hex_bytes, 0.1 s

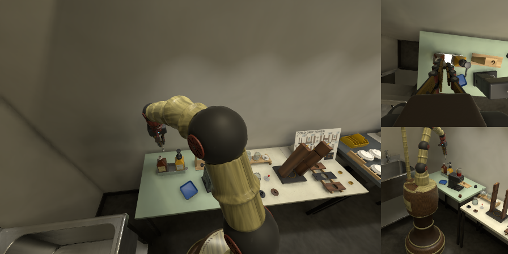R -177 626 544, -3 98 21, 97 -3 26, 8. Base. Camera 1745, 0 68 74, 100 0 0

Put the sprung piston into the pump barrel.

7F67AA8818138027DEFFA800800800
